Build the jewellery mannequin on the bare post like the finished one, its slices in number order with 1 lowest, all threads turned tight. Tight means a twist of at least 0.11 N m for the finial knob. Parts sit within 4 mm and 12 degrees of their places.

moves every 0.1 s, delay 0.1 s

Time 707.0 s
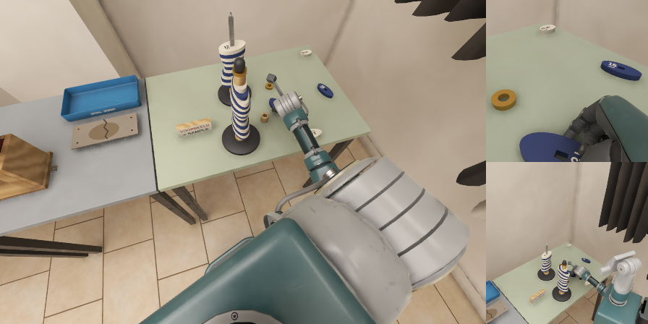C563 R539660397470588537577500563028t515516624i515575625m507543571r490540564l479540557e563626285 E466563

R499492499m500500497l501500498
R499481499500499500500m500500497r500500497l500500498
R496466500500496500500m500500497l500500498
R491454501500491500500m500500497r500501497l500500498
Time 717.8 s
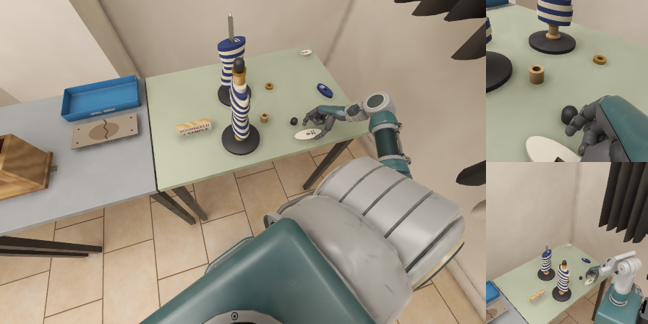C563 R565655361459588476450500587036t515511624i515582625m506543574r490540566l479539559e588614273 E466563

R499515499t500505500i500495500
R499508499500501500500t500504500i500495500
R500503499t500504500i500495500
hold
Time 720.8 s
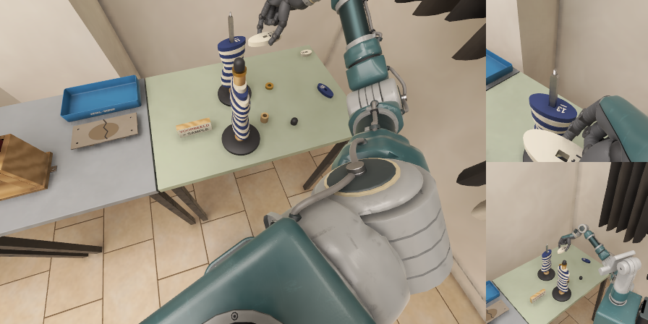C563 R516589403461588471442501581025t515519624i515573626m507545563r490543556l478541551e573584326 E466563

R459467523501496501500
R459471521501496500500
R462478518501496500500t502510498i501490498
R467487515501496500500t502512498i501488498
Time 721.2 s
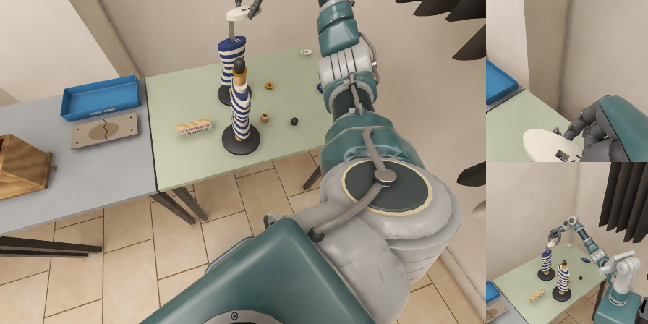C563 R500577413463588469437501578025t515519624i515573625m507545563r490543556l478541551e554573338 E466563

R477499510t501515497i501486497
R487507505t501516497i502484497
R495507500t501514497i502486497
Rt501509499i501491499
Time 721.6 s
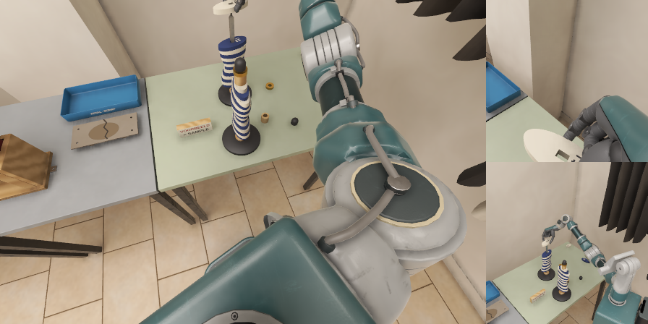C563 R492577417464588468435501576025t515519624i515573625m507545563r490543556l478541551e544566341 E466563

hold
R500499498
Rt501509499
R501501498500502500500
R501502497500503500500
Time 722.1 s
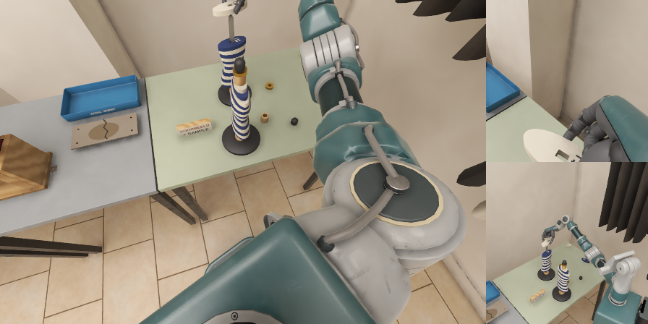C563 R491578417464588469435500576025t515519624i515573626m507545563r490543556l478541551e543567341 E466563

R501504497
R501505497500501500500
R500505498
R500505498
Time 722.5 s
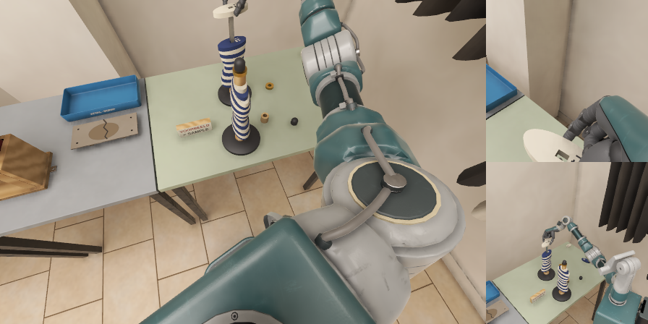C563 R492579417463588470437500578025t515519624i515573626m507545563r490543556l478541551e545569341 E466563

R499504498
R499504498
R500504498
R500505498
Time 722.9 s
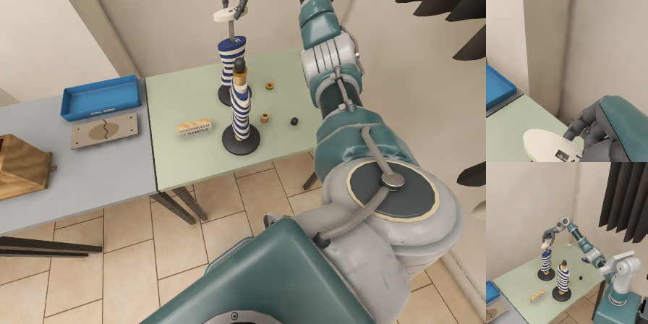C563 R492582417463588470437500578025t515519624i515573626m507545563r490543556l478541551e545570340 E466563

R500505498
R500505498
hold
hold
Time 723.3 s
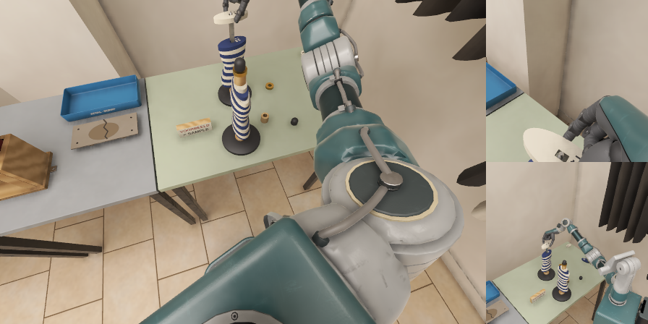C563 R492584417463588470437500578025t516519625i515573626m507545563r490543556l478541551e545572340 E466563

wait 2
Rt499509498
R500499497
R501499497
R501499497
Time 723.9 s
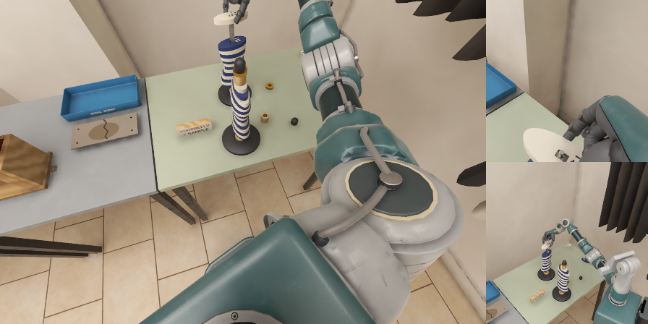C563 R492584417463588470437500578025t515519624i515573626m507545563r490543556l478541551e546572340 E466563

hold
Rt499511499i501488498
Rt499508499i501490498
R500503498t500511498i502487497
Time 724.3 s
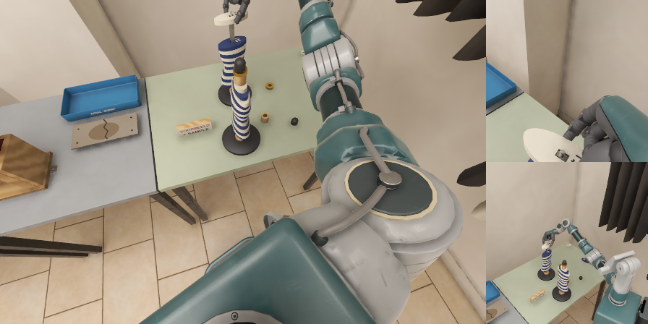C563 R492584417463588470437500578025t515519624i515573626m507545563r490543556l478541551e546572340 E466563

R500511497t500514498i502485497
R500519497t500516497i502484496
R500525498t500518496i502482495
R499527498t500519496i502479495
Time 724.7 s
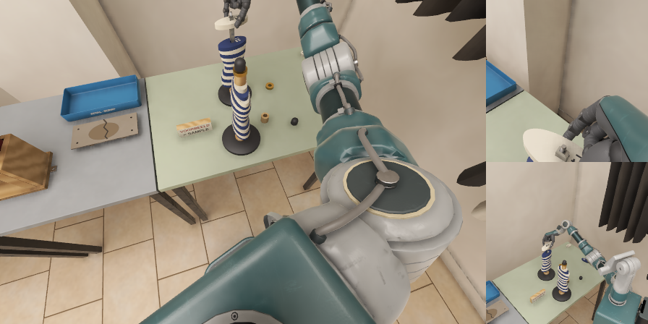C563 R492588417463588470437500578024t515520624i515573626m507545563r490543556l478541551e546574339 E466563

R499526498t501519496i502480495
R500521498t501516497i502483496
R500514498t501510498i502489498
R500509498t500505499i500494499
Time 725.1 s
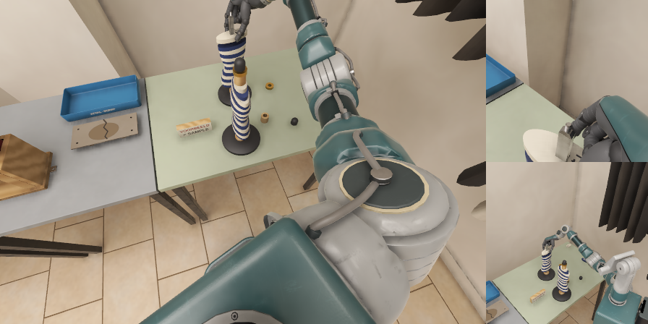C563 R492599417463588469437500578024t515520624i515573625m507545563r490543556l478541551e547580337 E466563

R500504498t499500500i499500500
Rt500499500i500501500
Rt500499500i500501500
Rt500498500i500502500
